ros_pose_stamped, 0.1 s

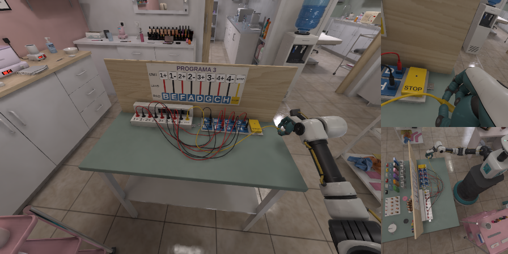R 608 -489 90, 30 29 -91, 86 -49 13, 0, tips 17 35 106, 19 55 108, 6 45 62, -10 42 56, -22 41 51. Base. Head -6 35. Camera 141 -14 567, 74 -8 -67, -10 -99 1
pose: {position: {x: 0.6081, y: -0.4894, z: 0.0898}, orientation: {x: -0.837, y: -0.504, z: -0.206, w: 0.048}}
gripper: {position: 0.0001}
thumb: {thumb_x: 0.0175, thumb_y: 0.0348, thumb_z: 0.1058}
index: {index_x: 0.0186, index_y: 0.0547, index_z: 0.1084}
middle: {middle_x: 0.0065, middle_y: 0.0451, middle_z: 0.0622}
ring: {ring_x: -0.0102, ring_y: 0.0416, ring_z: 0.0559}
little: {little_x: -0.0217, little_y: 0.0412, little_z: 0.0509}
base: {forward: 0.0000, left: 0.0000, turn_left: 0.000}
head: {pan: -0.101, tilt: 0.603}

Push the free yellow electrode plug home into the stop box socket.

pose: {position: {x: 0.6475, y: -0.4805, z: 0.0966}, orientation: {x: -0.832, y: -0.448, z: -0.313, w: 0.098}}
gripper: {position: 0.0000}
thumb: {thumb_x: 0.0195, thumb_y: 0.0518, thumb_z: 0.0958}
index: {index_x: 0.0236, index_y: 0.0347, index_z: 0.0924}
middle: {middle_x: 0.0065, middle_y: 0.0451, middle_z: 0.0624}
ring: {ring_x: -0.0100, ring_y: 0.0434, ring_z: 0.0550}
little: {little_x: -0.0215, little_y: 0.0418, little_z: 0.0500}
